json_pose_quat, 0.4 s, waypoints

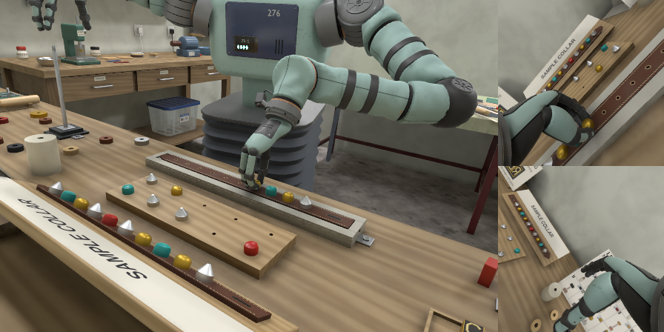R 441 -276 276, 0 0 -100, 100 0 0, 81, tips 13 -10 103, 18 89 104, 3 90 105. L 449 123 36, 0 0 -100, -97 26 0, 13, tips 13 -25 105, 20 -52 105, 5 -50 105. Camera 981 290 299, -87 -30 -39, -34 94 6
{"right": {"position": [0.441, -0.276, 0.276], "rotation": [0.001, -0.707, -0.707, 0.001], "gripper": 0.081, "thumb": [0.013, -0.010, 0.103], "index": [0.018, 0.089, 0.104], "middle": [0.003, 0.090, 0.105]}, "left": {"position": [0.449, 0.123, 0.036], "rotation": [0.000, -0.610, 0.793, 0.001], "gripper": 0.013, "thumb": [0.013, -0.025, 0.105], "index": [0.020, -0.052, 0.105], "middle": [0.005, -0.050, 0.105]}}

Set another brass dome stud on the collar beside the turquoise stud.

{"left": {"position": [0.449, 0.124, 0.035], "gripper": 0.017, "thumb": [0.013, -0.023, 0.105], "index": [0.020, -0.053, 0.105], "middle": [0.005, -0.051, 0.105]}}
